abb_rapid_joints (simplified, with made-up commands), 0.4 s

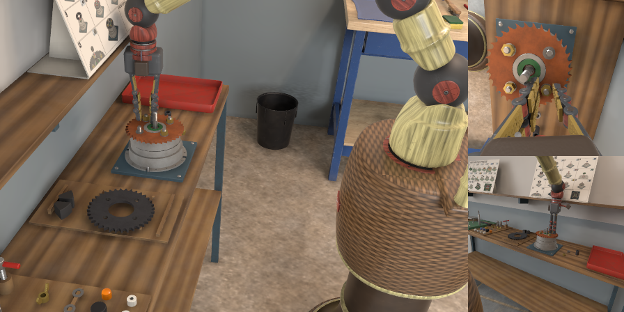R joints 6 36 24 65 2 56 -104, 723 -43 122, 0 0 -100, 99 12 0, 24. Torso joints 247. Base. Camera 373 1166 800, 7 -84 -54, -99 -12 6
MoveAbsJ [6.3,36.0,23.6,65.0,1.8,56.1,-104.5], v10, fine, tool0;
g_MoveTo 23.9;
Set_torso [246.8];
Set_base [0.0,0.0,0.0];

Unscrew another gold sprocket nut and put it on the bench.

MoveAbsJ [6.4,36.3,23.4,64.6,1.8,56.5,-51.1], v10, fine, tool0;
